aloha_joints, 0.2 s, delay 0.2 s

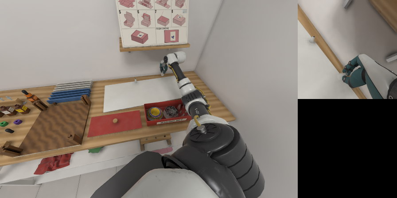R joints 37 48 68 43 -62 -12, 562 -620 134, 15 -13 -98, 98 -12 17, 6, tips 15 34 125, 24 55 126, 6 54 125, -10 41 61, -21 40 55. Torso joints 359. Base. Camera 68 -56 608, 51 -43 -75, -63 -78 2
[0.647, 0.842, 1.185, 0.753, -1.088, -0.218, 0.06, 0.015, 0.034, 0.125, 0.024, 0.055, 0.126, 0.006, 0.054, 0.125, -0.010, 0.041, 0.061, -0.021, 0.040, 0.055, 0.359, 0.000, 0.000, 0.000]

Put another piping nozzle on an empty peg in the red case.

[0.537, 0.889, 1.290, 0.791, -1.071, -0.139, 0.00, 0.017, 0.041, 0.123, 0.023, 0.050, 0.124, 0.006, 0.053, 0.124, -0.010, 0.041, 0.060, -0.021, 0.041, 0.054, 0.359, 0.000, 0.000, 0.000]
